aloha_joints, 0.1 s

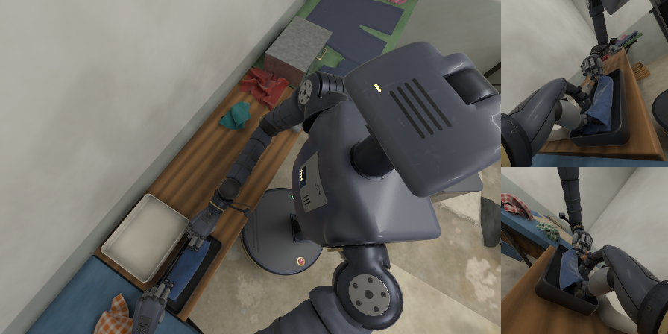R joints 14 21 -57 106 3 -18 21, 435 108 47, 40 52 -75, 46 60 66, 15, tips 15 32 124, 24 62 125, 6 62 125, -10 40 66, -22 40 59. L joints 70 33 -118 33 1 97 51, 522 238 47, -17 -58 -80, 22 77 -60, 15, tips 15 -32 124, 24 -62 125, 7 -62 125, -10 -40 66, -22 -40 59. Torso joints 717. Base. Camera 309 159 876, -8 -37 -92, -100 5 7
[1.221, 0.578, -2.064, 0.575, 0.016, 1.688, 0.885, 0.16, 0.015, -0.032, 0.124, 0.024, -0.062, 0.125, 0.007, -0.062, 0.125, -0.010, -0.040, 0.066, -0.022, -0.040, 0.059, 0.243, 0.368, -1.002, 1.853, 0.048, -0.321, 0.362, 0.15, 0.015, 0.032, 0.124, 0.024, 0.062, 0.125, 0.006, 0.062, 0.125, -0.010, 0.040, 0.066, -0.022, 0.040, 0.059, 0.717, 0.000, 0.000, 0.000]

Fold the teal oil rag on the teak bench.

[1.221, 0.578, -2.064, 0.575, 0.016, 1.688, 0.885, 0.15, 0.015, -0.032, 0.124, 0.024, -0.062, 0.125, 0.007, -0.062, 0.125, -0.010, -0.040, 0.066, -0.021, -0.039, 0.060, 0.242, 0.369, -1.002, 1.854, 0.048, -0.321, 0.362, 0.15, 0.015, 0.032, 0.124, 0.024, 0.061, 0.126, 0.006, 0.061, 0.125, -0.010, 0.040, 0.065, -0.022, 0.040, 0.059, 0.717, 0.000, 0.000, 0.000]
